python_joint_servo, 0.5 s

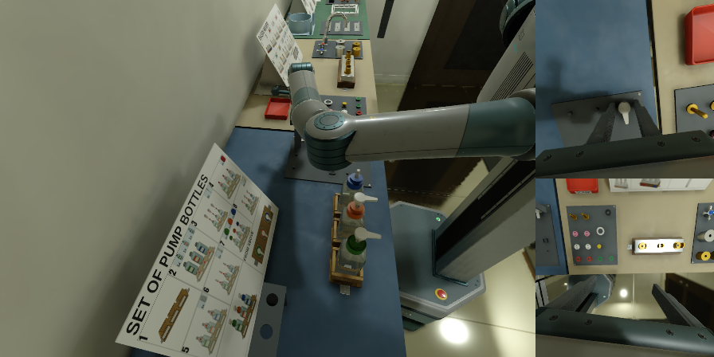R joints -16 127 20 125 -59 70 -139, 440 -383 276, 0 0 -100, 0 -100 0, 128. L joints 80 18 -91 87 -99 86 -102, 636 42 19, 0 0 -100, 16 -99 0, 42. Torso joints 694. Base. Camera 441 742 662, 28 -58 -77, -93 -36 -7
right.servo_j([-0.278, 2.225, 0.344, 2.177, -1.037, 1.228, -2.423])
right.gripper.move(0.128)
left.servo_j([1.398, 0.320, -1.585, 1.510, -1.734, 1.495, -1.782])
left.gripper.move(0.042)
torso.move(0.694)
base.move(0.000, 0.000, 0.000)

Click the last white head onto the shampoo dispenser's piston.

left.servo_j([1.399, 0.320, -1.584, 1.511, -1.732, 1.497, -1.781])
left.gripper.move(0.000)
